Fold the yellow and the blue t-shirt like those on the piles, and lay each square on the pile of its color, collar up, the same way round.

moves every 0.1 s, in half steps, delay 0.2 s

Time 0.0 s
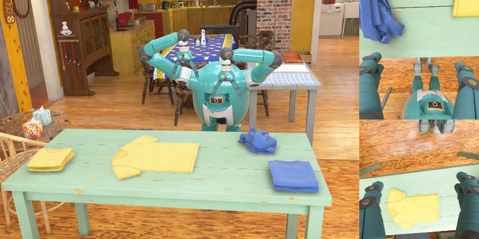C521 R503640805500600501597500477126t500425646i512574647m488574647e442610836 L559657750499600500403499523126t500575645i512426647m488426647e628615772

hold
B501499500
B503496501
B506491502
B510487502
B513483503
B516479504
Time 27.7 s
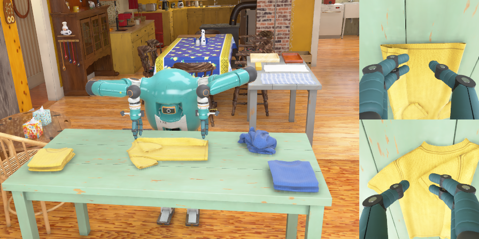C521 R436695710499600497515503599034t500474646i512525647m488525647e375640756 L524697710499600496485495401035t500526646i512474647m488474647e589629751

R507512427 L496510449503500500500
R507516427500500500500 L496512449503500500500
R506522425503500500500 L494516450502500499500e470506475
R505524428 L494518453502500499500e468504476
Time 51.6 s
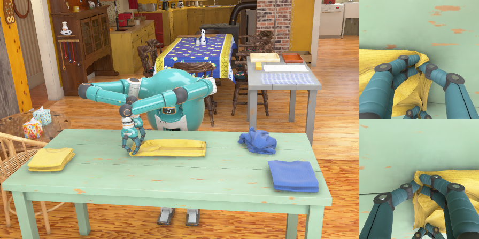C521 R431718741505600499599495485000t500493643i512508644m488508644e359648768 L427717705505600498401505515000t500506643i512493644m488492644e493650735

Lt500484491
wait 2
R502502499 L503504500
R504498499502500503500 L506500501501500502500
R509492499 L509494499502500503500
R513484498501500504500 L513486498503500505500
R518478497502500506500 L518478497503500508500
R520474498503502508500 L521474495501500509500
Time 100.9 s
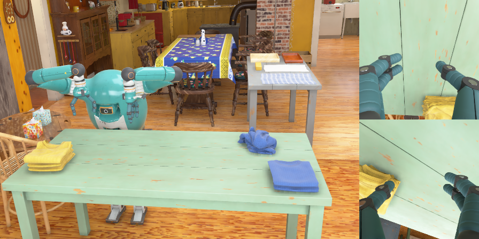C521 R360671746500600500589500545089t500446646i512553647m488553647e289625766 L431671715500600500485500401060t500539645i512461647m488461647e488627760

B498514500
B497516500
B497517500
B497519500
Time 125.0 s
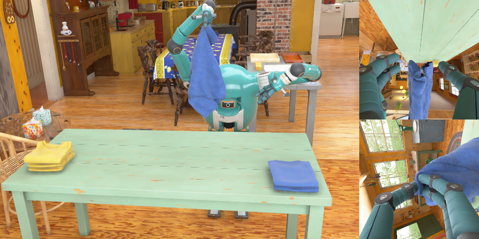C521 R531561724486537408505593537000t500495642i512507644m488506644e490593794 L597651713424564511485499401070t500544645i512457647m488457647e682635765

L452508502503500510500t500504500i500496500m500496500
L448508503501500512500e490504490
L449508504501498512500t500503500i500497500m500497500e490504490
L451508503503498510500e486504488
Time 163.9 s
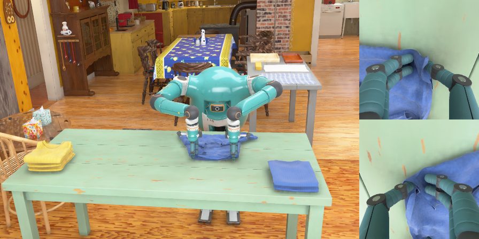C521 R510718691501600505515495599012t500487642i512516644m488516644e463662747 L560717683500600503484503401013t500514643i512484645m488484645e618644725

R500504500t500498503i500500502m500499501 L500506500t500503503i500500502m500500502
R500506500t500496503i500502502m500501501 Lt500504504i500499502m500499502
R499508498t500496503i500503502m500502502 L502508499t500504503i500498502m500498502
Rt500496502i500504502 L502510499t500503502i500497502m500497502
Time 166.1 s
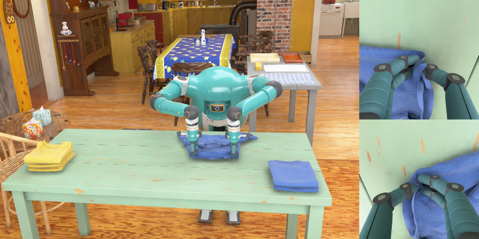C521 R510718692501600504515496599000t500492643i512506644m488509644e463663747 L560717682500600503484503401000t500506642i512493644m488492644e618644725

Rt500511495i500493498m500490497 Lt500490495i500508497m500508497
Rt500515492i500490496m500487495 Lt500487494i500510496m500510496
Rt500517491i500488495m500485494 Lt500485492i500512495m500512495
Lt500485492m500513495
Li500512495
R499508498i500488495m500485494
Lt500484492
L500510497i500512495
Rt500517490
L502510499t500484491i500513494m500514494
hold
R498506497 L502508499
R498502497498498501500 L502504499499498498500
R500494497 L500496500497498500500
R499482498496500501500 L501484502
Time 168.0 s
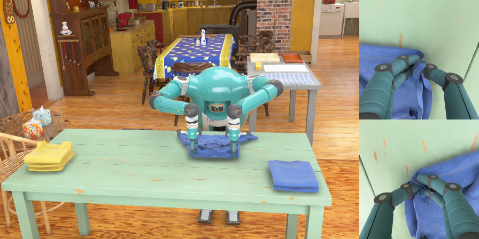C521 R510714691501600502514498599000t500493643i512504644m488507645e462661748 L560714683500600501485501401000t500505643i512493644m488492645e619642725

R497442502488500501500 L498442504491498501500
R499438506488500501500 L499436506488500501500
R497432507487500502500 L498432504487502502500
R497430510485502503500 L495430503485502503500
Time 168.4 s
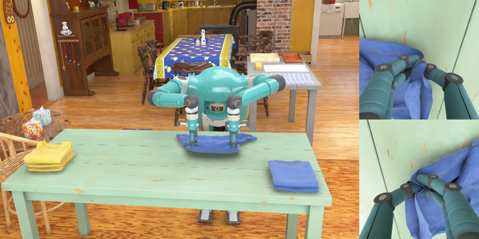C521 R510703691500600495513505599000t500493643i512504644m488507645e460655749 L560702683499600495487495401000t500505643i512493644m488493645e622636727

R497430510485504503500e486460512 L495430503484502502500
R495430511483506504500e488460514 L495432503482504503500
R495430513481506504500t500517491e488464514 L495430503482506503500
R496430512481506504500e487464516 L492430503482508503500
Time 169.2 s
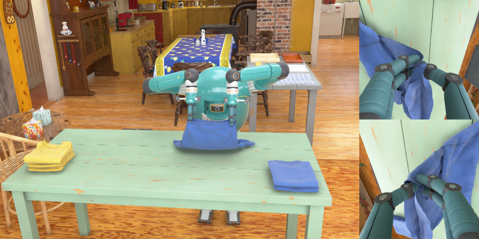C521 R508672695494595470518531593000t500493643i512504644m488507645e454640755 L557671684493595469481469407000t500505643i512493644m488493645e628621735

R494432512479508505500e496446525 L489432498480508507500
R493432510480508507500e497452524 L488432496482508505500
R490432510482508505500e499462520 L487432495482508505500
R489432508480510507500e500456524 L481432491479510505500e501496502
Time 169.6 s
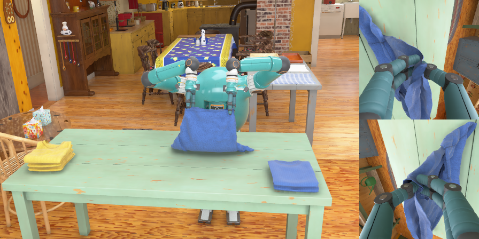C521 R506656697488589456522546586000t500494643i512504644m488507645e453630759 L555656684488589456478454414000t500505643i512493644m488493645e630614739

R486430508479510508500e501452526 L480430489477510506500e499502498
R485430506480510507500e503462522 L478432486480510507500e495494503
R485430506480512507500 L477432485481512508500
R482430505480514509500 L473432482480514509500
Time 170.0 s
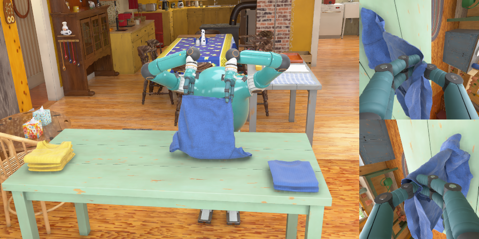C521 R503641699480580444525560576000t500494643i512503644m488507645e453620764 L551640682480580444474440424000t500505643i512493645m488493645e630612740

R482432503480514509500 L472432481479514508500e491506494
R482436503480514509500 L472436481480514509500
R480440502480514509500 L469440478481514511500
R480442502481514511500 L468442479479514512500
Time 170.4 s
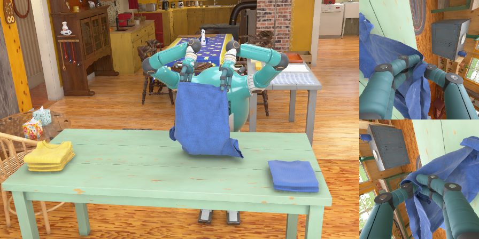C521 R499625700470569435528572564000t500494643i512503644m488507645e455614767 L545624678470570435471428437000t500505643i512493645m488493645e628611741

R480444502479516512500 L465444478479514512500i500513494
R480448502479516512500 L464450477481514511500
R477452502482516513500 L461454476481516511500
R474454498482518513500 L459456473482518513500m500514494
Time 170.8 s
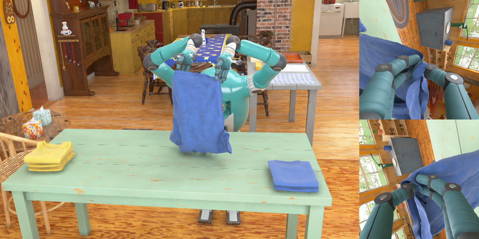C521 R494612700457556429528583548000t500494643i512503644m488507645e457609769 L538611673457556429472417451000t500505643i512494645m488493645e625611740

R475456496482518513500 L455458471482518513500
R474462494485518513500e511484509 L454462469484516512500
R473468492486516512500 L454468469486516512500
R475472493488514511500 L459472473486516512500
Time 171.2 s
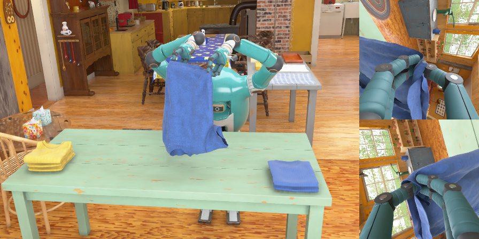C521 R488601699443541429525591533000t500494643i512503644m488507645e460606771 L529600667444542429474409467000t500505643i512494645m488493645e619613738

R480478492490514510500 L464478477488514511500
R484482494491512509500e509502491 L468482479491512509500
R488484496493510507500 L473484482493510507500
R488490496493508505500 L479488488495506506500
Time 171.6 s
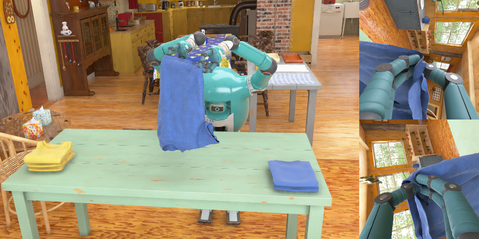C521 R483594698432530433521595521000t500494643i512503644m488507645e462604772 L519594661433531433478405479000t500505643i512494645m488493645e611616735

R493494497495506503500 L486494490496504505500
R496496498 L494496495
hold
hold
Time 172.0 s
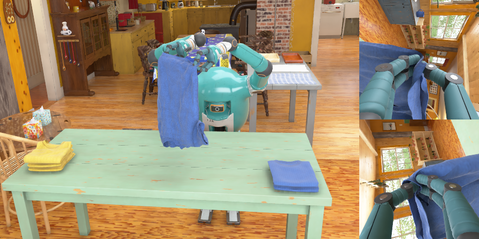C521 R480592697427524436518597516000t500494643i512503644m488507645e463604770 L514591658428525436481403484000t500505643i512494645m488493645e606617735

hold
hold
hold
hold
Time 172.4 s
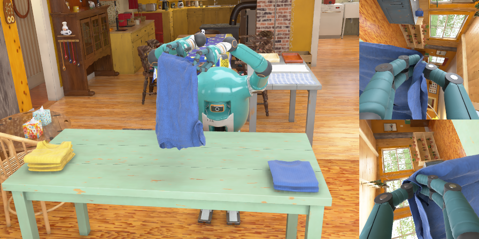C521 R480591697427524436518597515000t500494643i512503644m488507645e463604770 L514591658427524436482403484000t500505643i512494645m488493645e605617734

hold
hold
hold
hold
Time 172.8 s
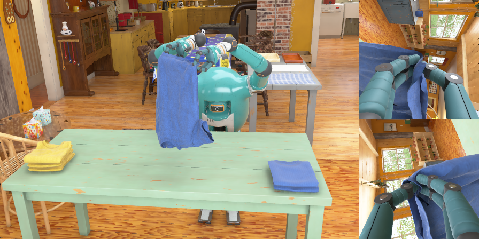C521 R480591697427524436518597515000t500494643i512503644m488507645e463604770 L514591658427524436482403484000t500505643i512494645m488493645e605617734

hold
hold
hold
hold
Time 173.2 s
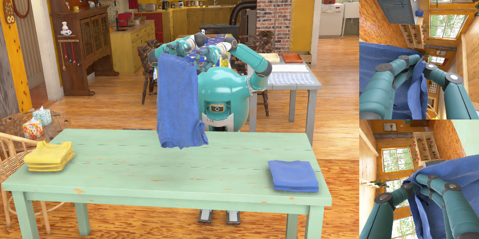C521 R480591697427524436518597515000t500494643i512503644m488507645e463604770 L514591658427524436482403484000t500505643i512494645m488493645e605617734

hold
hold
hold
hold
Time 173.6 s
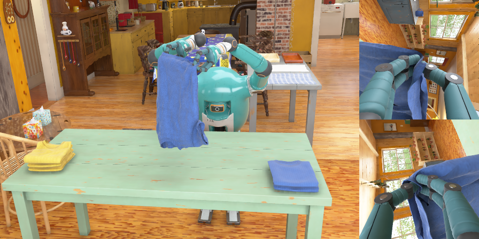C521 R480591697427524436518597515000t500494643i512503644m488507645e463604770 L514591658427524436482403484000t500505643i512494645m488493645e605617734

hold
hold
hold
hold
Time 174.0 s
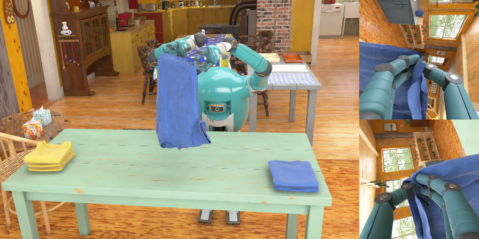C521 R480591697427524436518597516000t500494643i512503644m488507645e463604770 L514591658427524436482403484000t500505643i512494645m488493645e605617734

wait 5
L498500501
R497504500 L494504499500502500500
R494508499502502499500 L489508495502504499500
R490514497502504499500 L487514492502504499500
R489518495502504499500e497498502 L484516492500504497500
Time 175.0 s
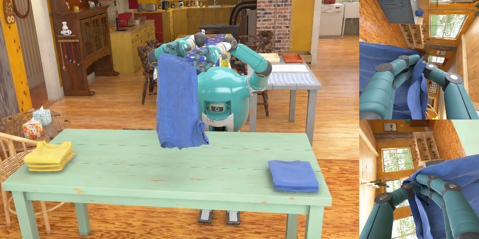C521 R480592697427524436518597516000t500494643i512503644m488507645e463604770 L513591658427524436482403484000t500505643i512494645m488493645e605618734

R489520495502506496500e498496504 L481520491502506496500
R489522498502506496500e500498503 L481522491502506496500
R493528497504506495500e501500502 L486528490502506496500
R498528501504506495500e502496503 L493530493504504495500
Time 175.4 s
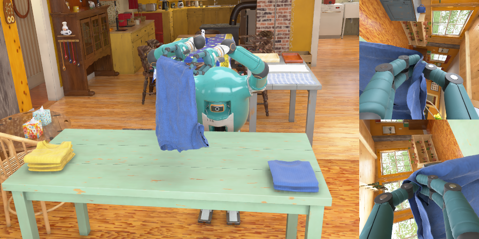C521 R478595696425526439520597516000t500494643i512503644m488507645e463604771 L510595656425527439479404483000t500505643i512494645m488493645e600619734

R508532504505504494500e505492504 L500532500505504494500
R514534510505504494500e508490504 L508534504505504494500
R524538513506504491500e515486507 L517540507507504493500
R530542515507504490500e519482509 L524544513506504491500
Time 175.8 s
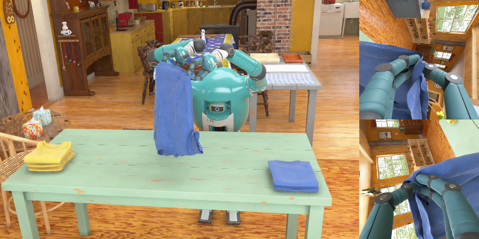C521 R477602696424531443525595518000t500494643i512503644m488507645e463604771 L508602655424532443474405481000t500505643i512494645m488493645e598622733

R537544521507504490500e522480507 L532544517507504490500
R543544526506504488500e523482505 L537544521507504490500
R546544526506504488500e525484504 L541544523507504490500
R547544525507502490500e526488502 L541546523508504487500
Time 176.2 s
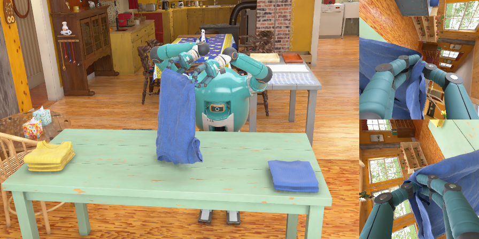C521 R483612700424539447532592522000t500494643i512503644m488507645e467600773 L513611657425539447468408478000t500505643i512494645m488493645e607625731

R543542523509502489500e523492498 L538542522506504488500
R539542524508502487500e519496496 L537546521507504490500
R538544522506502488500e515500494 L537544521507502490500
R537544521507502490500e515502490 L535542522509502489500
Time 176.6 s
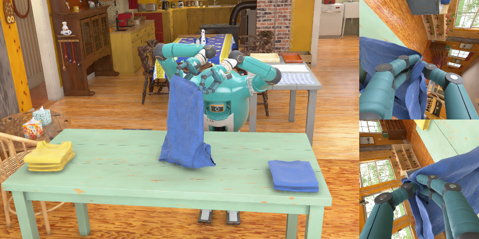C521 R493622706427548451539588527000t500494643i512503644m488507645e472597773 L522621663427548451460412474000t500505643i512494645m488493645e618628730

R537542521507502490500e514504488 L534540520509502489500
R537542521506502488500e514506488 L535542519506502488500
R537542521508502487500 L535544519506502488500
R538542522508502487500 L534542520507502490500
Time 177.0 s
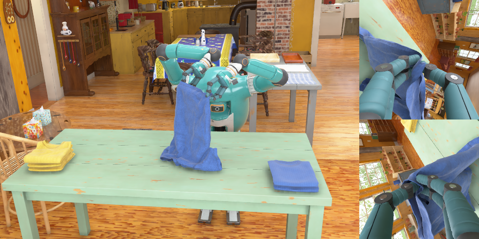C521 R502631711430556455547583530000t500494643i512503644m488507645e476598771 L529631667431556455453417469000t500505643i512494645m488493645e627630730

R539542521507500490500 L534540520507502490500
R537540521507500490500 L537540521508502487500
R538540522506502488500 L537540521508502487500e530500511
R538540522506502488500 L535540522506502488500
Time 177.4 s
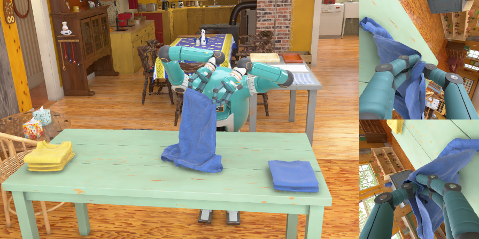C521 R510641716435564459554577534000t500494643i512503643m488507645e479600768 L537640672435564459446423466000t500505643i512494645m488493645e634632732

R538540522506500488500 L538540522507502490500
R539542521508500487500e516506488 L538542522507500490500
R537542521509502489500 L537540521506500488500i500513494
R534538520507502490500 L534536520506500488500
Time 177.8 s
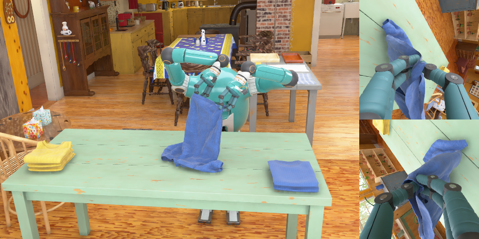C521 R518650722440571463561570537000t500494643i512503643m488507645e482602765 L546650677441572463439430463000t500505643i512494645m488493645e641633734

R521524512 L521524512
R508506504500500497500
Lt500483491
hold
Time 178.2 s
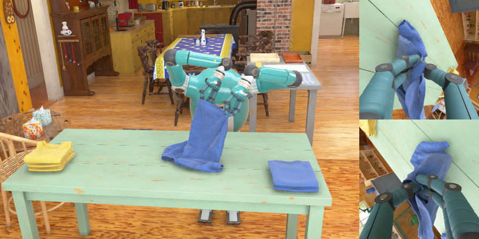C521 R525658726445577467566564540000t500494643i512503643m488507645e485603763 L552657681446577466434436460000t500505643i512494645m488493645e646634736

hold
Lt500483490i500514493m500515493
R507508503500500497500 L508506504503502498500
R521526509503500493500 L522522514505502494500
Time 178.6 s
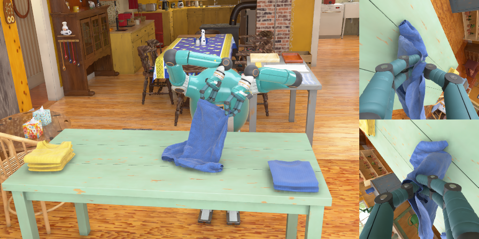C521 R526658726445577467566564540000t500494643i512503643m488507645e485603763 L552657681446577466434436460000t500505643i512494645m488493645e646634736

R533538516506500491500 L534536520506500491500
R538540519507500490500 L538542522507500490500
R537542521506500488500 L538540522507500490500
R535542522506500488500i500490495e517512490 L536542523506500488500
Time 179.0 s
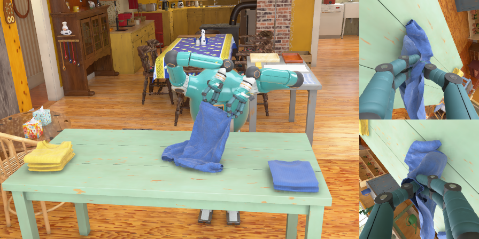C521 R530663728449580469569560541000t500494643i512503643m488507645e487605761 L557662684449580469431440459000t500505643i512494645m488493645e649635737

R535542522507500490500 L535542522506500488500
R538542522506500491500 L537540521507500490500
R537542521505500489500 L537540521506502491500
R537542521506500488500 L538542522505502489500
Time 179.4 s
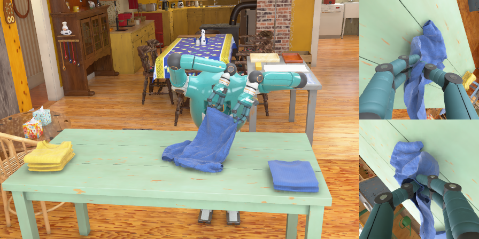C521 R538672733455585473573552544000t500494643i512503643m488507645e491608758 L565672689456586473427448456000t500505643i512494645m488493645e655637740

R537542521506500488500 L536542523506500488500
R537540521506498491500 L535542522507500490500
R537542521506498491500e522516489 L537540521506500491500
R538542522506500488500e520516491 L538540522507500490500
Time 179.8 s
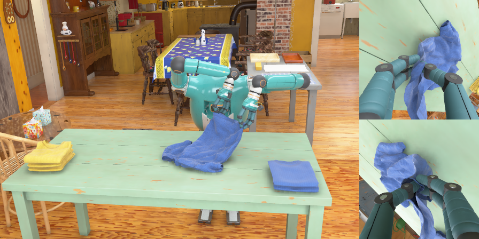C521 R546681738462590477577544546000t500494643i512503643m488507645e495613755 L573681694463590477423456454000t500505643i512494645m488493645e660639743

R536540523506500488500 L536540523507500490500
R535540522506500488500 L536540523507500490500
R538540522506500488500 L538540522506500488500e519502516
R538540522507500490500 L538538522505500489500e517498517
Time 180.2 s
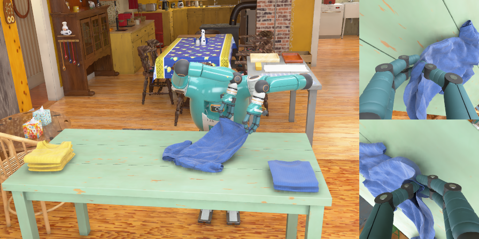C521 R555691743469593481580536549000t500494643i512503643m488507645e500617752 L581690699469593482420465452000t500505643i512494645m488493645e664641746

R538538522507500490500 L538536522506500491500
R537536521506500488500 L536536523507500490500
R534534520505500489500 L534534520506500488500
R531532520505500489500 L533532519506500488500
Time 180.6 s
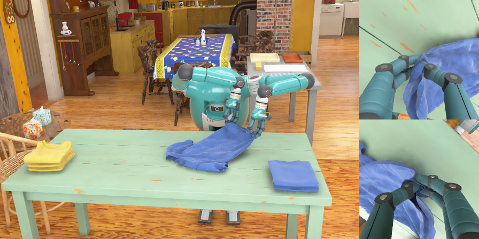C521 R563700749477596486582527550000t500494643i512503643m488507645e505623750 L590699704477596486417473450000t500505643i512494645m488493645e668642750

R530528518506500491500 L530528518506500491500
R529526516506500491500e515514497 L529524516504500492500
R525522514506500491500 L526520516504500492500
R521518512504500492500 L522518514504500492500
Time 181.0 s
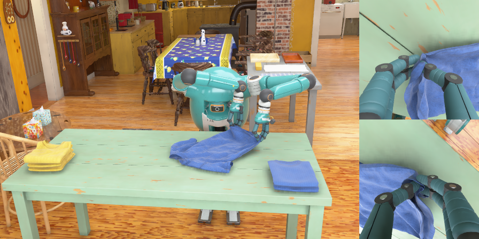C521 R570707753484598490584518551000t500494643i512503643m488507645e509628748 L597706709485598491416482449000t500505643i512494645m488493645e670643752

R518516512503500493500 L518516512505500494500
R517514510503500493500 L517514510504500495500
R513512508 L514512510502500496500
R510508507502500496500 L510508507502500496500
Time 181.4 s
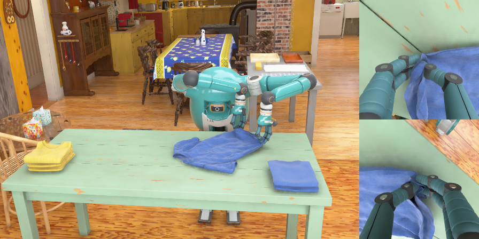C521 R576711756490599494585512551000t500494643i512503643m488507645e511631747 L603710712490599494415488449000t500505643i512494645m488493645e672644754

R508504504 L507504503
R503502500 L503502500
hold
hold
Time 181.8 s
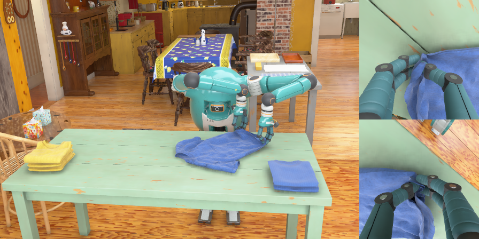C521 R578713758493600495585509551000t500494643i512503643m488507645e512633747 L605712713493600496415491449000t500505643i512494645m488493645e673644754

hold
R501498502 L500498500
R504498502t500512494i500494497m500489495 L503496500t500488493i500510495m500511495
R504496502t500500499i500504501m500499499 L504496502t500501499i500500499m500501499
R504496502t500492502i500510503m500506501 L504496502t500508502i500494501m500495501
R504496502t500485502i500517503m500512501 L504496502t500515503i500487502m500488502
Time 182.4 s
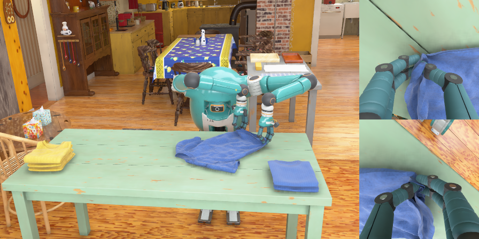C521 R578713758493600495585509551000t500494643i512503643m488507645e512633747 L605712713493600496415491449000t500505643i512494645m488493645e673644755

R504496502t500489503i500512503m500509501 L504496502t500512503i500490502m500491502
Rt500488501i500512501m500511500 L502498503t500512501i500489501m500489501
R504496502t500496500i500505500m500505500 L502498503t500504500i500496500m500496500
R504496502t500494500i500507500m500507500 L504496502t500507500i500493500m500493500
